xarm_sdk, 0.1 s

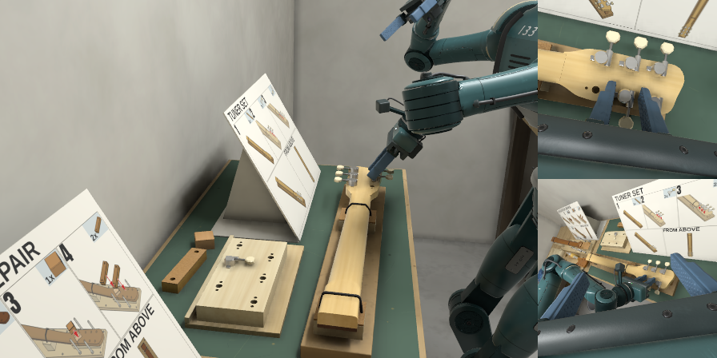R 366 -75 395, 56 66 -50, 51 -75 -43, 110. L 406 73 91, 57 -3 -82, -4 -100 0, 31. Base. Camera 418 1306 533, 17 -92 -35, -98 -18 -1
right.set_servo_cartesian([366.4, -74.5, 394.6, -139.1, -48.9, 1.0])
right.set_gripper_position(850)
left.set_servo_cartesian([405.5, 72.9, 91.5, 179.9, -35.0, -2.4])
left.set_gripper_position(242)
base.move(0.0, 0.0, 0.0)

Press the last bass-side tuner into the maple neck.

right.set_servo_cartesian([366.4, -74.6, 394.5, -139.1, -48.9, 0.9])
left.set_servo_cartesian([406.4, 74.7, 103.2, 179.9, -35.0, -2.4])
